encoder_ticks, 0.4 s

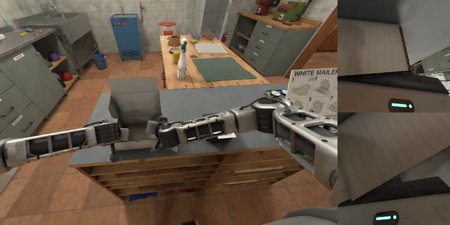R joints 64 24 -102 104 5 -68 118, 496 -20 46, 78 16 -60, 6 94 33, 0. L joints 62 39 -95 107 25 -78 74, 481 165 22, 57 16 -81, 6 97 23, 27. Torso joints 450. Base. Head -10 46. Camera 117 -15 505, 69 -12 -72, -17 -98 0
2773,2324,884,3227,2101,1269,3389,0,2758,2488,966,3268,2333,1164,2890,27,450,0,0,2048,1935,2571

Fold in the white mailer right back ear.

2823,2445,868,3323,2200,1329,3347,0,2745,2488,955,3251,2303,1180,2902,27,448,0,0,2048,1935,2571
